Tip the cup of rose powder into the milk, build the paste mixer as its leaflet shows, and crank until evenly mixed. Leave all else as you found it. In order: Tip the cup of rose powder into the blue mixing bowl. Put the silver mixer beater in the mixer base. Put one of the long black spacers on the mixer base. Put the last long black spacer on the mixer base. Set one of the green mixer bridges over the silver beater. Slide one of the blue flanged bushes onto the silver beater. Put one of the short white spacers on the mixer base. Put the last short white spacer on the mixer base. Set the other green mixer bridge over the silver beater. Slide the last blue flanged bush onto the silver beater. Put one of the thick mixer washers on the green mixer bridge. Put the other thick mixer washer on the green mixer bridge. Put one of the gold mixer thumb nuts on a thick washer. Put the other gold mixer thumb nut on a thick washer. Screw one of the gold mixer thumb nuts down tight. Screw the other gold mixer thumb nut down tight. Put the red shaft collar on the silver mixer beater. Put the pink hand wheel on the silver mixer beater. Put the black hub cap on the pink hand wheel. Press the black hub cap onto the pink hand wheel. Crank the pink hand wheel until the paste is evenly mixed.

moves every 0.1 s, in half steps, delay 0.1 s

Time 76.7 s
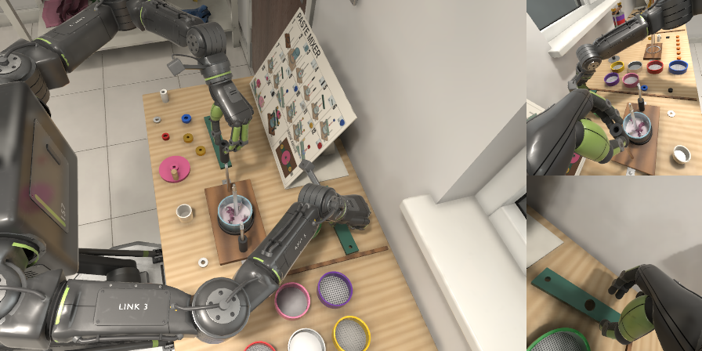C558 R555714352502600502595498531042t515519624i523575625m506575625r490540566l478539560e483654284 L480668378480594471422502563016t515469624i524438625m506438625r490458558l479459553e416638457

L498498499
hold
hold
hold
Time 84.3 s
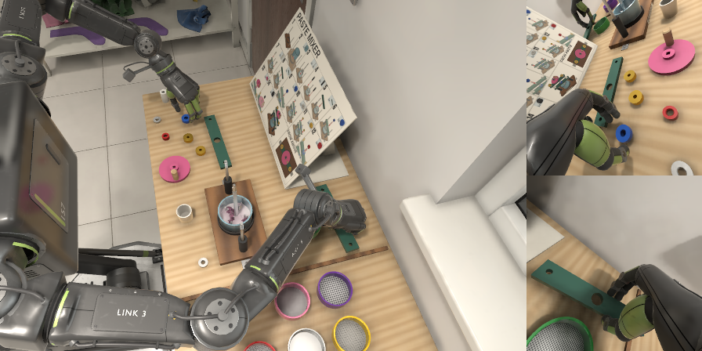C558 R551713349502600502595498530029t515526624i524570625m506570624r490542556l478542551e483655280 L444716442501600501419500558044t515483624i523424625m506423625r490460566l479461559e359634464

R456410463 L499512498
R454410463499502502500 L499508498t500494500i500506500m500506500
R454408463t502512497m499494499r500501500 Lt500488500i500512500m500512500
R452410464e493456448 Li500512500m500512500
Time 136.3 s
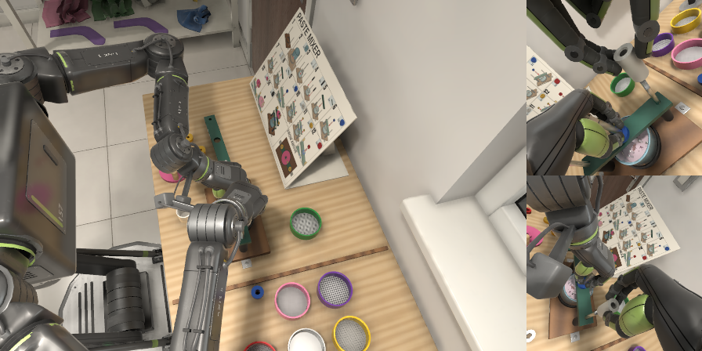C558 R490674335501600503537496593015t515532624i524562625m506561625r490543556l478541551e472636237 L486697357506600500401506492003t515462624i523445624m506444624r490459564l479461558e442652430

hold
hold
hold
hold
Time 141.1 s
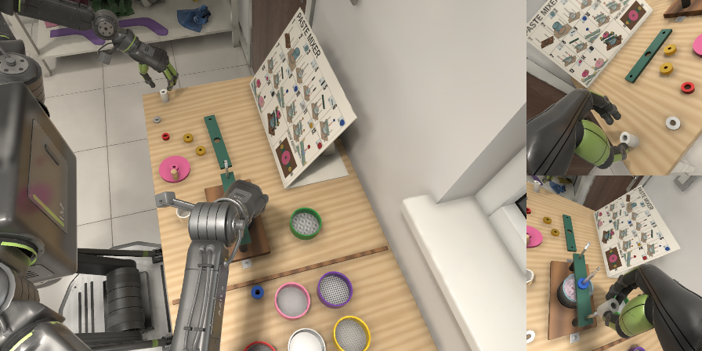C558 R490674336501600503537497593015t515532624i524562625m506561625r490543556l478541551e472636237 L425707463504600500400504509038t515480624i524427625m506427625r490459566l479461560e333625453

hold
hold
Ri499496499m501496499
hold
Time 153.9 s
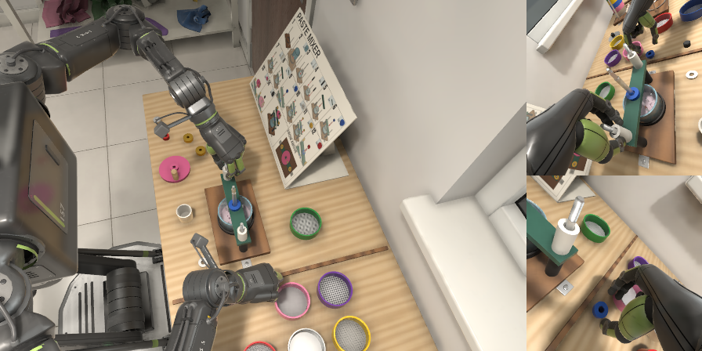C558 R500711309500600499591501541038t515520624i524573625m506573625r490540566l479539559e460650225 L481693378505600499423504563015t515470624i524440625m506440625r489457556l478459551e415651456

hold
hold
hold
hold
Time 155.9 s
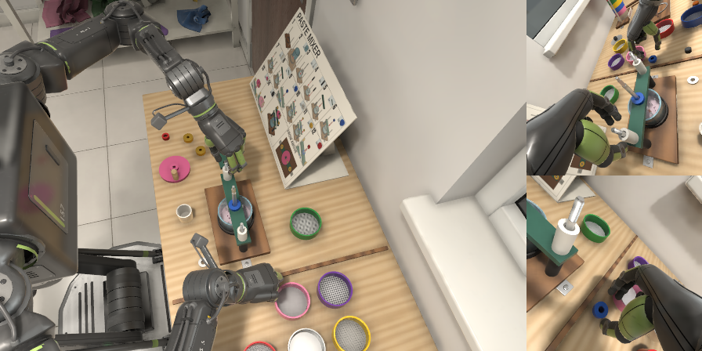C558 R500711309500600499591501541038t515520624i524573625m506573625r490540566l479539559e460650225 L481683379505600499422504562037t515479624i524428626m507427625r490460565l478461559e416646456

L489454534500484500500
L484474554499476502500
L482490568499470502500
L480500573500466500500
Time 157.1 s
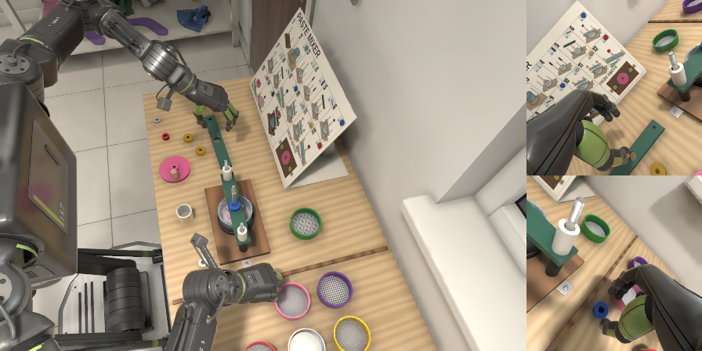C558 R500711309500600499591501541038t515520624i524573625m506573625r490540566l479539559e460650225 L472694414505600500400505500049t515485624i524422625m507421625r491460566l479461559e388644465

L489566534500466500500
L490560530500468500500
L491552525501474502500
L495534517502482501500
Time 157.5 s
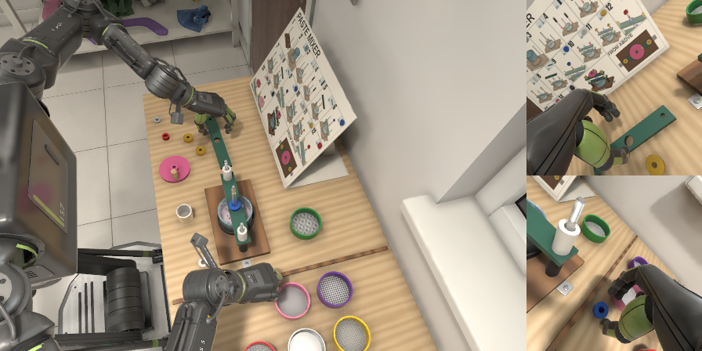C558 R500711309500600499591501541038t515520624i524573625m506573625r490540566l479539559e460650225 L470709421504600501403504475049t515485624i524422625m507421625r491460566l479461559e386649465

L497518510500490500500
L497506503500496500500
hold
hold
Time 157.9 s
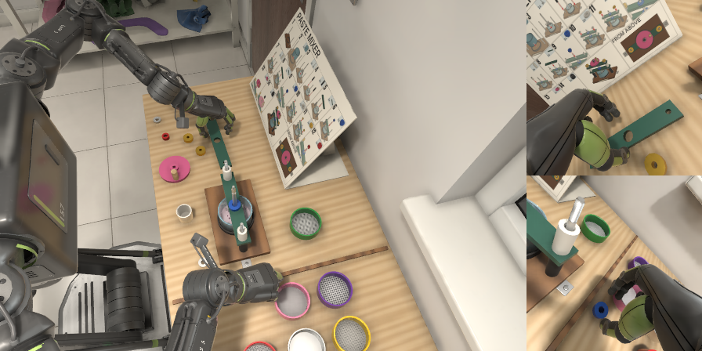C558 R500711309500600499591501541038t515520624i524573625m506573625r490540566l479539559e460650225 L470713423504600501405504468049t515485624i524422625m507421625r491460566l479461559e386652464

hold
hold
L498498499
hold
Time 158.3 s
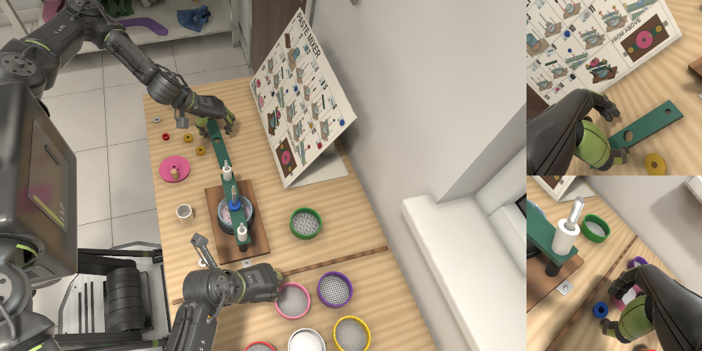C558 R500711309500600499591501541038t515520624i524573625m506573625r490540566l479539559e460650225 L470713423504600502405504468049t515485624i524422625m507421625r491460566l479461559e387652464

L501498498
hold
hold
hold
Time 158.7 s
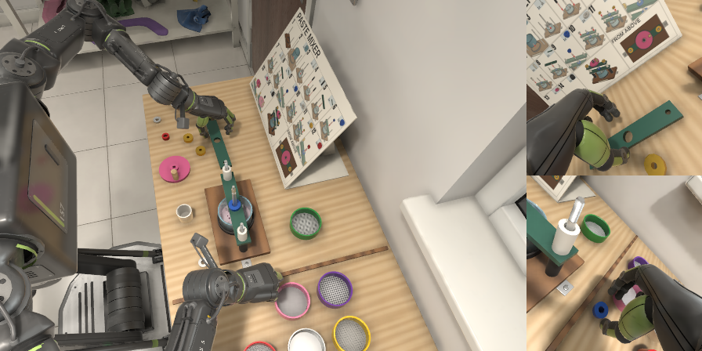C558 R500711309500600499591501541038t515520624i524573625m506573625r490540566l479539559e460650225 L470713423504600502405504468049t515485624i524422625m507421625r491460566l479461559e387652464

hold
hold
hold
L498504499
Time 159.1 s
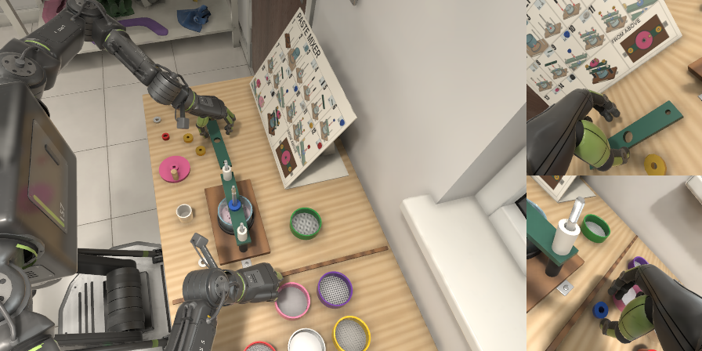C558 R500711309500600499591501541038t515520624i524573625m506573625r490540566l479539559e460650225 L470713423504600502405504468049t515485624i524422625m507421625r491460566l479461559e387652464

L498512499
L498520499
L498526499
L496528499
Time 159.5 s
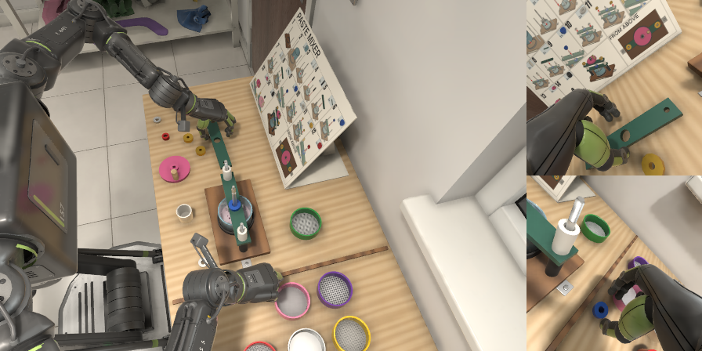C558 R500711309500600499591501541038t515520624i524573625m506573625r490540566l479539559e460650225 L470717423503600502405504468049t515485624i524422625m507421625r491460566l479461559e387654464

L498522499
L498514499
L498508499
hold
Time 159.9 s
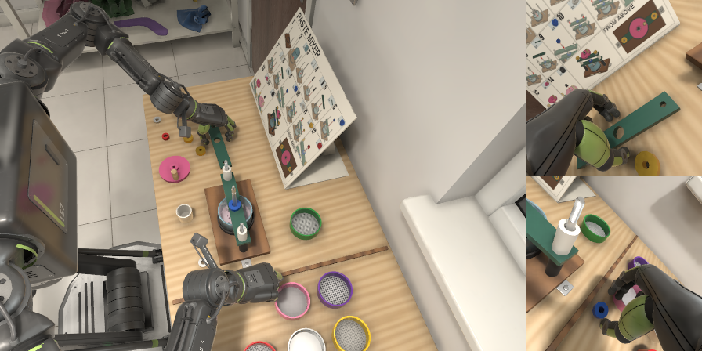C558 R500711309500600499591501541038t515520624i524573625m506573625r490540566l479539559e460650225 L470721423503600501405504468049t515486624i524422625m507421625r491460566l479461559e387655463

hold
hold
Lt500487500i500512500m500512500
hold
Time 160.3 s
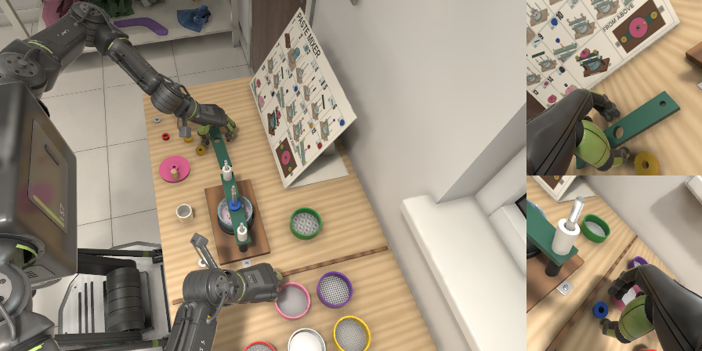C558 R500711309500600499591501541038t515520624i524573625m506573625r490540566l479539559e460650225 L470721423503600501405504468045t515484624i524425626m507424625r491460566l479461559e387655463

Lt500488500i500508500m500511500
Lt501502500i500501500m500502500
Lt501496499i499504499m499502499r499500499
Lt501489497i499507498m499505497r500500497l500500498
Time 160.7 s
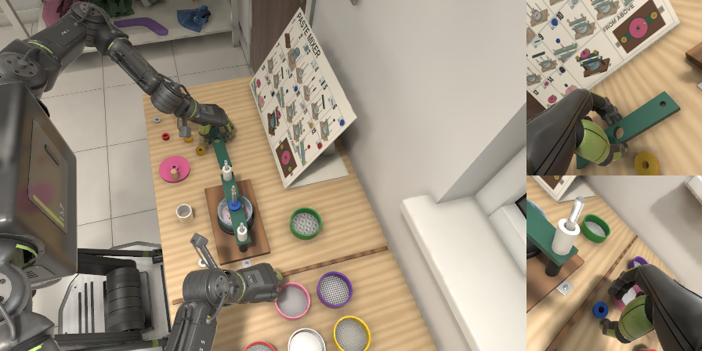C558 R500711309500600499591501541038t515520624i524573625m506573625r490540566l479539559e460650225 L470721423503600502405504468032t515478624i524432626m506432626r490460566l479461559e387655463

Lt501483496i499508498m500507497r500500497l501500497
Lm500506498r500500497
Li499508498m500507498r500500497l501499497
Lr500500497
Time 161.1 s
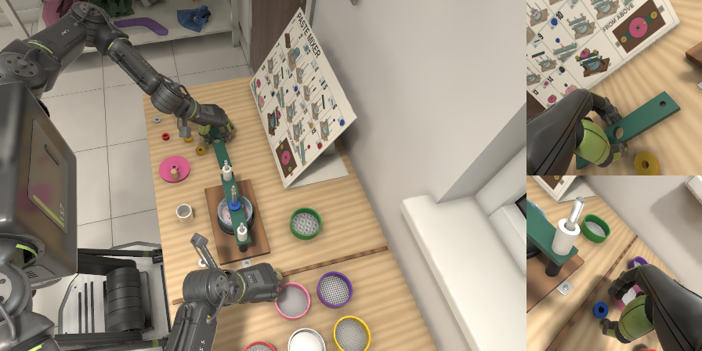C558 R500711309500600499591501541038t515520624i524573625m506573625r490540566l479539559e460650225 L470721423503600501405504468029t515477624i524432625m506432625r490460563l479461557e387655463

Lr500500497l500500498
Lr500500497l500500498
hold
Lr500499498l500499498
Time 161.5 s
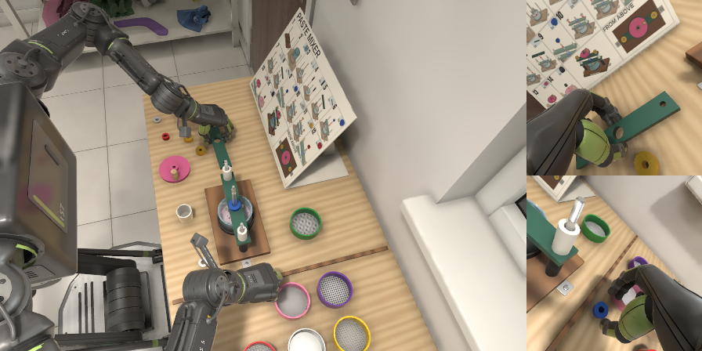C558 R500711309500600499591501541038t515520624i524573625m506573625r490540566l479539559e460650225 L470721423503600501405504468029t515477624i524433625m506432625r491460559l479460553e387655463

hold
hold
Lr499499499l500499499
hold
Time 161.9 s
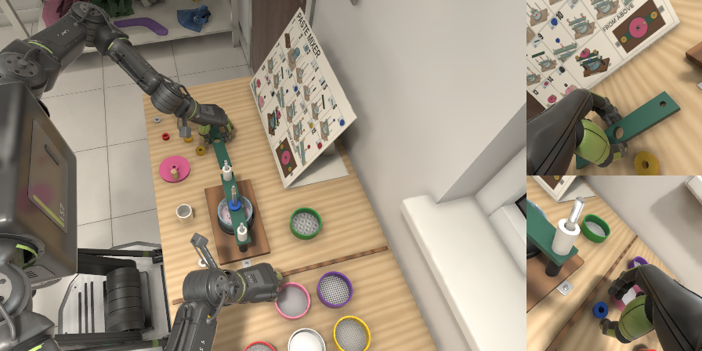C558 R500711309500600499591501541038t515520624i524573625m506573625r490540566l479539559e460650225 L470721423503600501405504468029t515477624i524433625m506432625r491460558l479459552e387655463

R498504499 L498494499
R498510499 L499486498t501485497m500506498r500499499e503490503
R498518499502500501500 L502464494
R499526498 L500444492
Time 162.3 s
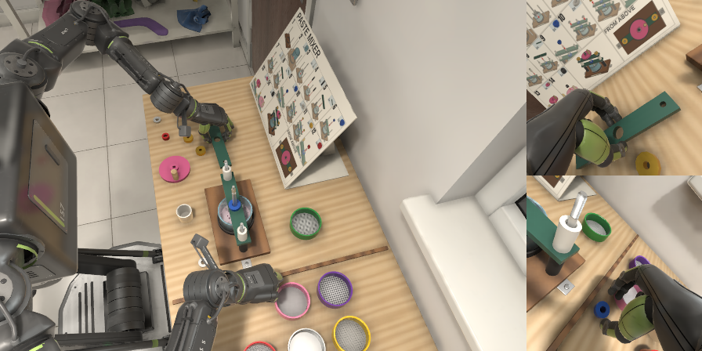C558 R500714309499600500591501541038t515520624i524573625m506573625r490540566l479539559e460651225 L470718423504600501405504468029t514477624i524433625m507432625r490458556l478459551e388653464

R499528498 L502422486r500498499
R498524499 L503408480500502500500
R498518499 L504400476
R499510498t500503500i500498500m500498500 L505400474
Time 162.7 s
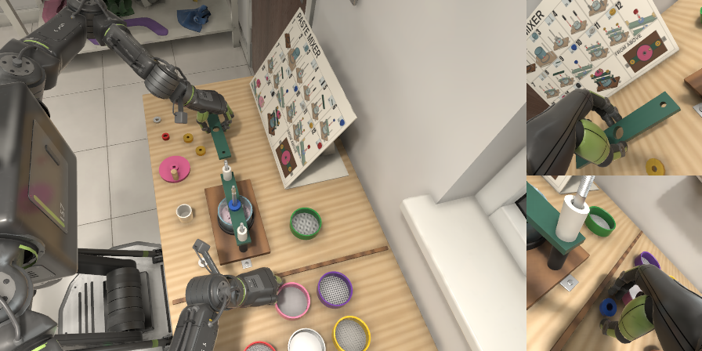C558 R500719309499600500591501541038t515520624i524573625m506573625r490540566l479539559e459653226 L471702420504600501405504469029t514477624i524433625m507432625r490457556l478459551e389650464

R499504498t500505500i500495500m500495500 L506402470500502500500e538470496
Rt501506499i500498500m500498500r500500499 L507404467
Rt500505500i500495500m500495500r500501500 L510408455500504500500
Ri500495500m500495500r500500501 L511418443
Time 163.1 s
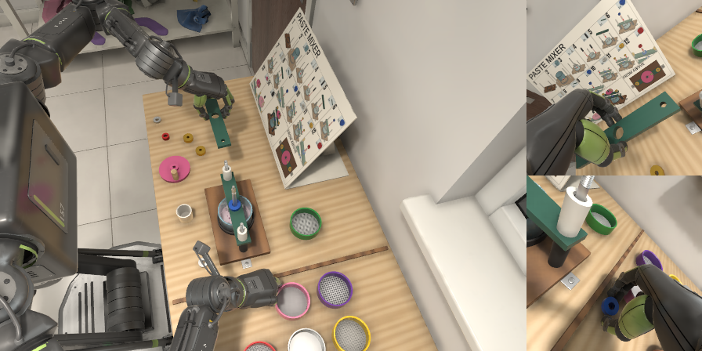C558 R500720308500600500591501541030t515525624i524570625m506570625r490540566l479539559e459654226 L472680413504600501405504470029t514477624i524433625m507432625r490457556l478459551e396644464

Rt500503500r500500501 L517434430
Rt500500499i500499500m500499500 L520448418499502502500
Rt500506498i500499499m500499499r500500499l500500499 L522464411e601484446
Rt501510498i499496499m500497499r500500497l500500497 L523480405500502500500e597484437
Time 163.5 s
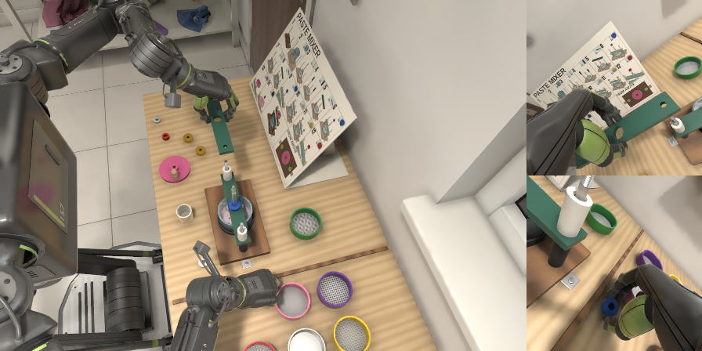C558 R500720308499600500591501541025t515526624i524566625m506567625r490540566l479539559e459654226 L476667396503600501404503472029t514477624i524433625m507432625r490457556l478459551e415640457

Rt501512498i499495499m500495498 L522492400e591472431
Ri499494499m500494498r500500497l501500497e502496501 L522500400500502500500e579462430
Rt501512497i499493498m500493497r500500497 L521506404e569462427
Rm500492498r500500497l501501498 L522514409499502498500e559474425
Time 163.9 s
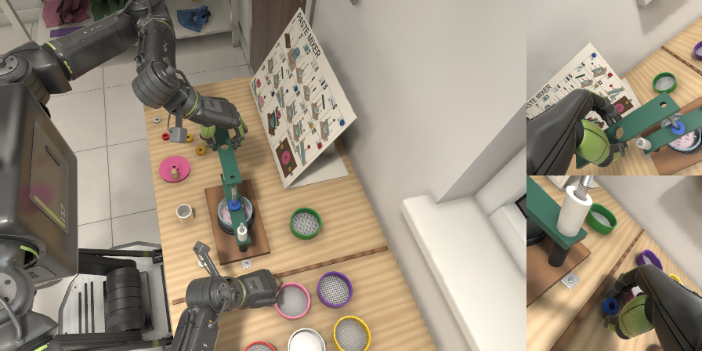C558 R500720308500600500591500541022t515529624i523566625m506566625r490540562l479539556e459653226 L483666371503600501404503473029t514477624i524433625m507432625r490457556l478459551e439632438

Rt501513497r500500497l500501498 L519522422
Rr500500497l500500498 L512524441500502500500
Rl500500498 L505516464
Rt501514496r500501497l500501498 L502514486
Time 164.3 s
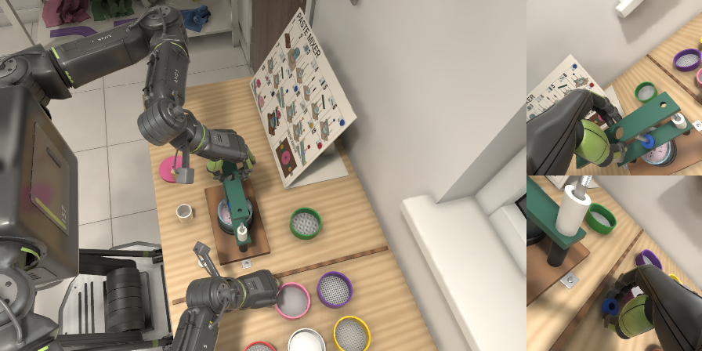C558 R500720308499600500591501541022t515529624i523565625m507566625r490540559l479540553e459654225 L486672357503600501403503474029t514477624i524433625m507432625r490457556l478459551e447633426

hold
L498500501
Rr499501499l500501499
hold
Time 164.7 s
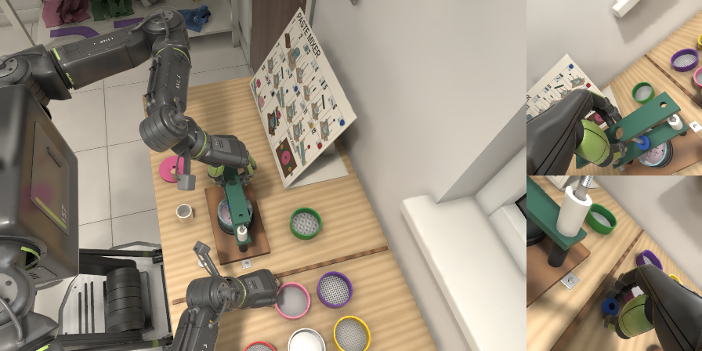C558 R500720308499600500591501541022t515529624i523565625m507566625r490541557l478541551e459654226 L486673357503600501403504474029t514477624i524433625m507432625r490457556l478459551e448633426

hold
Rr500502499
L497498503
hold
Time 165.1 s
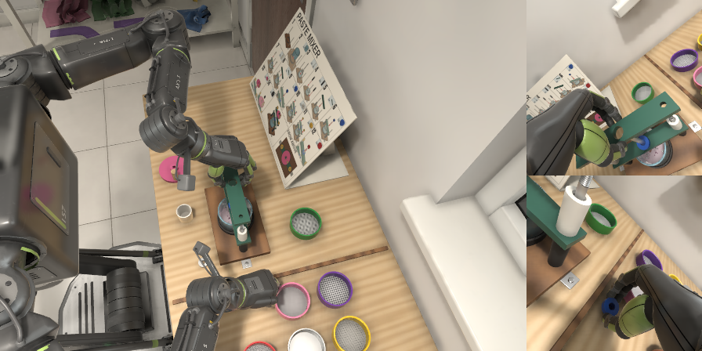C558 R500720308499600500591501541022t515529624i523565625m507566625r490543556l478542551e459654225 L486673357503600501403504474029t514477624i524433625m507432625r490457556l478459551e448633426

L497498503
hold
hold
hold
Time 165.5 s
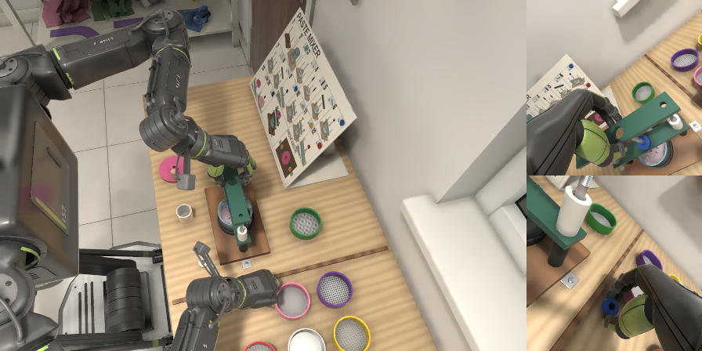C558 R500720308499600500591501541022t515529624i523565625m507566625r490543556l478542551e459654225 L486673357503600501403504474029t514477624i524433625m507432625r490457556l478459551e447633426

hold
hold
hold
hold
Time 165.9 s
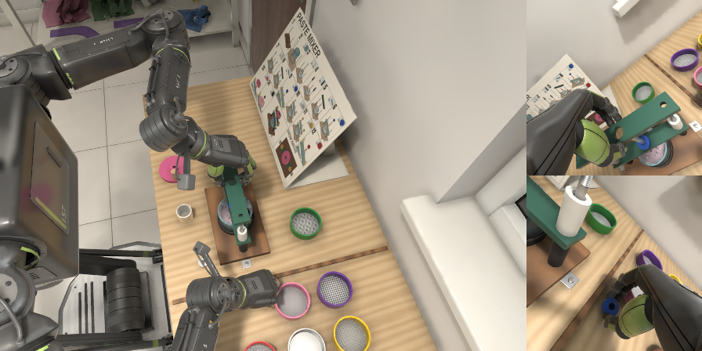C558 R500720308499600500591501541022t515529624i523565625m507566625r490543556l478542551e459654225 L486673357503600501403504474029t514477624i524433625m507432625r490457556l478459551e447633426

L496502501
L496508501498500499500
L498514501
L498520501498498499500
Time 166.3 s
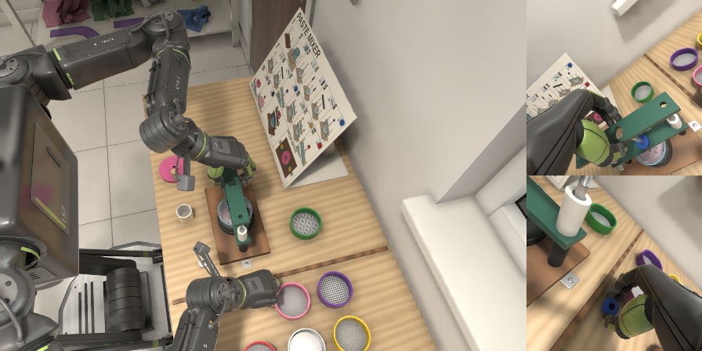C558 R500720308499600500591501541022t515529624i523565625m507566625r490543556l478542551e459654225 L486674357503600501403503474029t514477624i524433625m507432625r490457556l478459551e447634426

L498522501
L498522501
L498520501
L498518501
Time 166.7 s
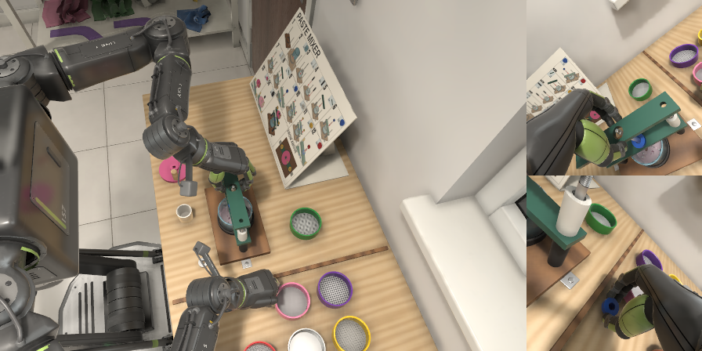C558 R500720308499600500591501541022t515529624i523565625m507566625r490543556l478542551e459654225 L486680357503600500404503474029t514477624i524433625m507432625r490457556l478459551e447638427

L498518501
L496520501
L498516501
L498510501
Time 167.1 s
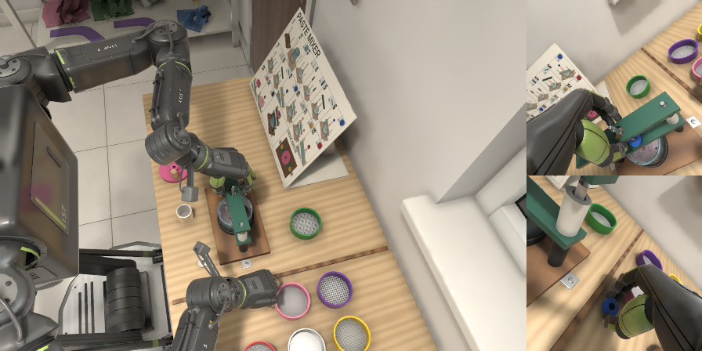C558 R500720308499600500591501541022t515529624i523565625m507566625r490543556l478542551e459654225 L486684357504600500404503474029t514477624i524432625m507432625r490457556l478459551e447640427

L498506499
L499504498
L499502502
L498500506t502484496
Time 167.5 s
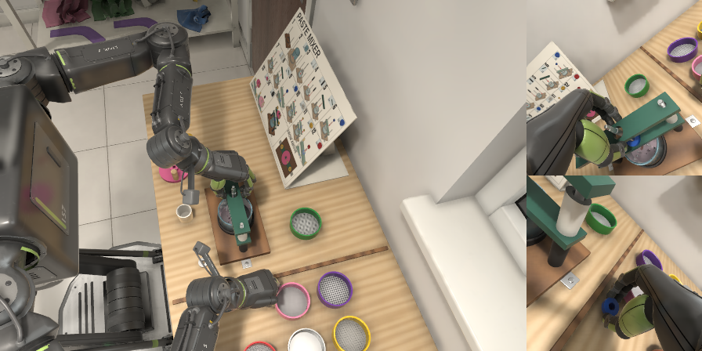C558 R500720308499600500591501541022t515529624i523565625m507566625r490543556l478542551e459654225 L486686357504600500404503474029t514477624i524433625m507432625r490457556l478459551e447642426

L495500503
L492500498
L498500499
Ri500495499m499492497 L501500502
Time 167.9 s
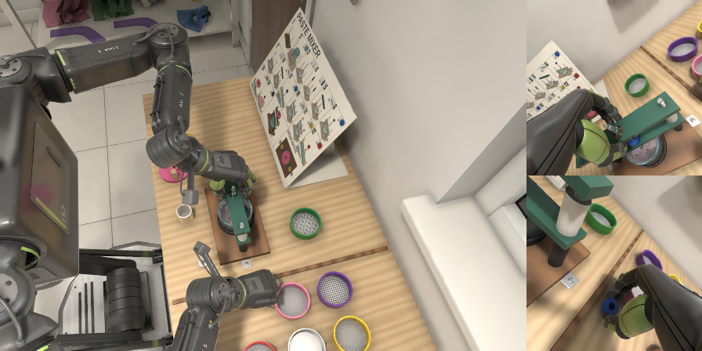C558 R500720308499600500591501541022t515529624i523565625m507566625r490543556l478542551e459654225 L486687357504600500404503474029t514476624i524432625m507432625r490457556l478459551e447642427

L499500504
L493500504
L494498500
L499500498
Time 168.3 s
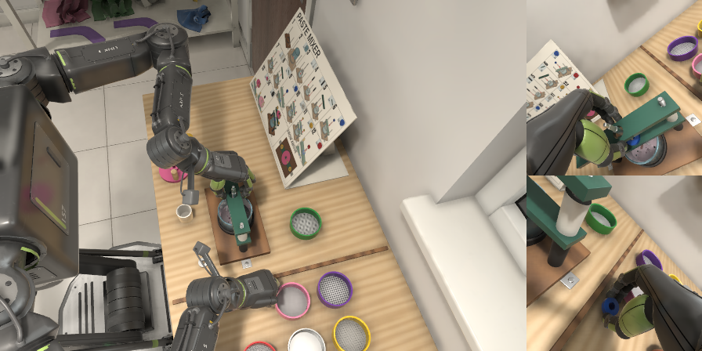C558 R500720308499600500591501541022t515529624i524565625m506566625r490543556l478542551e459654225 L486687357504600500404504473029t514476624i524432625m507432625r490457556l478459551e447643427

L501502498
L498502501
L497500503
hold
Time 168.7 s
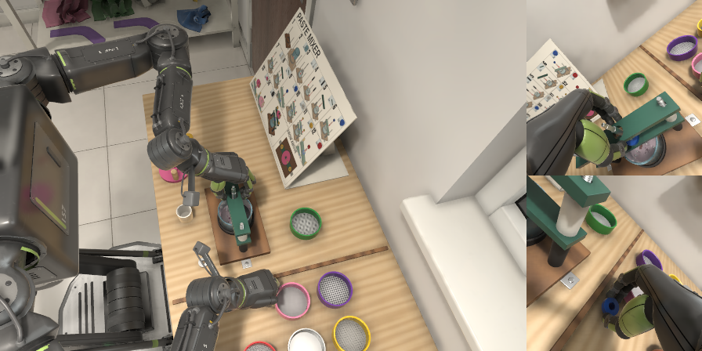C558 R500720308499600500591501541022t515529624i524565625m506566625r490543556l478542551e459654225 L486688357504600500404503474029t514476624i524432625m507432625r490457556l478459551e447643427

hold
L498498501
hold
hold
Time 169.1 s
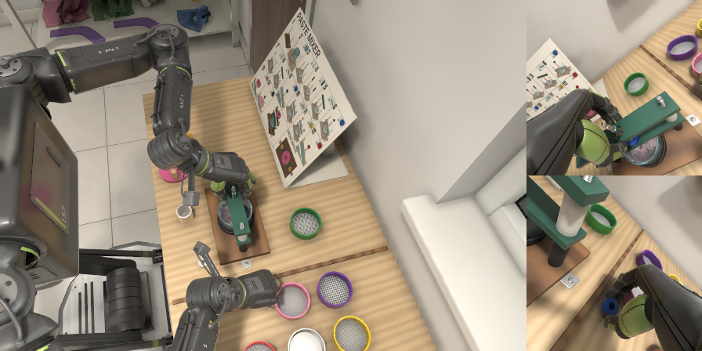C558 R500720308499600500591501541022t515529624i524565625m506566625r490543556l478542551e459654225 L486688357504600500404503474029t514476624i524432625m507432625r490457556l478459551e447643427

hold
hold
hold
hold
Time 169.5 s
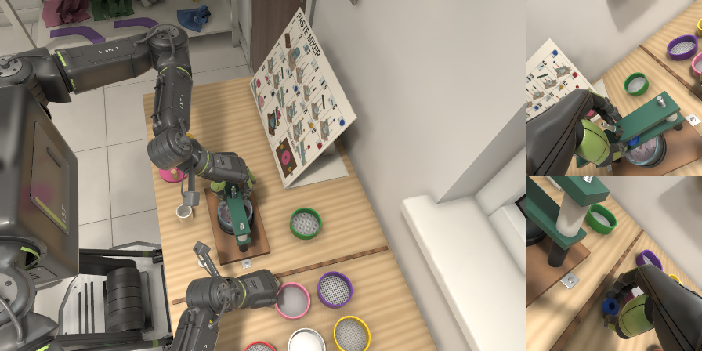C558 R500720308499600500591501541022t515529624i524565625m506566625r490543556l478542551e459654225 L486688357504600500404503474029t514476624i524432625m507432625r490457556l478459551e447643427

hold
hold
hold
hold
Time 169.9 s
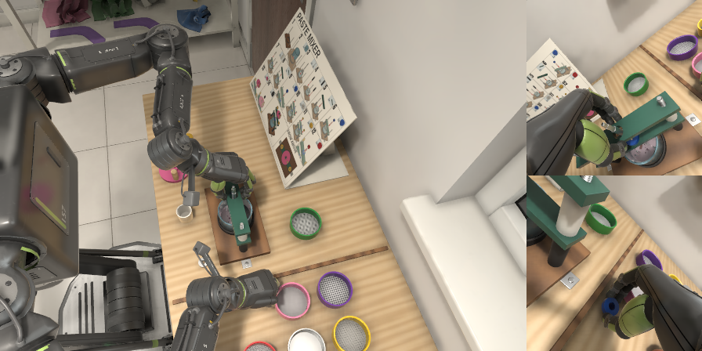C558 R500720308499600500591501541022t515529624i524565625m506566625r490543556l478542551e459654225 L486688357504600500404503474029t514476624i524432625m507432625r490457556l478459551e447643427

hold
hold
hold
hold
